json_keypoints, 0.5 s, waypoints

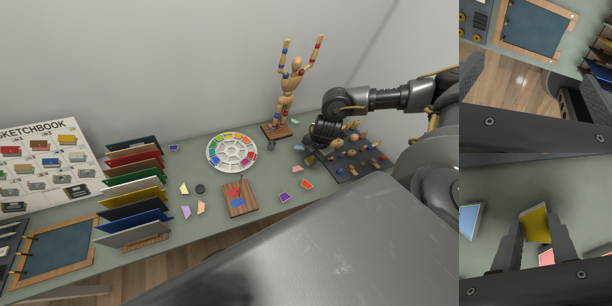R 347 -520 45, 0 -17 -99, -100 -2 0, 29. L 455 439 310, 0 0 -100, 0 -100 0, 110. Base. Head -25 53. Camera 117 -32 638, 54 -25 -80, -42 -91 0
{"right": {"points": [346.3, -499.8, 163.0, 371.2, -519.8, 44.7, 322.2, -520.6, 44.7]}, "left": {"points": [455.5, 439.2, 430.0, 455.5, 374.2, 310.0, 455.5, 504.2, 310.0]}, "base": [0.0, 0.0, 0.000], "head": [-0.434, 0.927]}

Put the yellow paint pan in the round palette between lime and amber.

{"right": {"points": [414.0, -437.0, 188.9, 444.9, -435.9, 70.8, 414.1, -467.6, 70.7]}, "left": {"points": [455.9, 439.6, 429.7, 455.9, 374.7, 309.7, 455.9, 504.7, 309.7]}}
